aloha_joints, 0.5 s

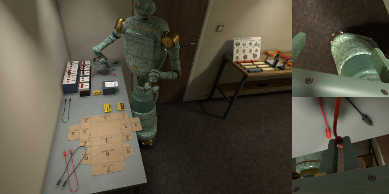R joints -50 38 27 111 106 -116 80, 59 -415 85, -33 39 -86, -77 -64 0, 11. L joints -14 15 -10 132 55 -127 63, 282 237 121, 19 0 -98, 0 -100 0, 110. Torso joints 479. Base. Camera 1256 755 1036, -67 -38 -64, -53 84 6
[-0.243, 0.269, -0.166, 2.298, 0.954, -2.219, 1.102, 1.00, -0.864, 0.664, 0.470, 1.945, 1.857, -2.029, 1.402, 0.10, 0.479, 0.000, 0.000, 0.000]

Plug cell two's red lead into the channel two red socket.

[-0.243, 0.270, -0.166, 2.297, 0.954, -2.217, 1.101, 1.00, -0.728, 0.755, 0.547, 2.251, 1.534, -1.998, 1.687, 0.00, 0.480, 0.000, 0.000, 0.000]
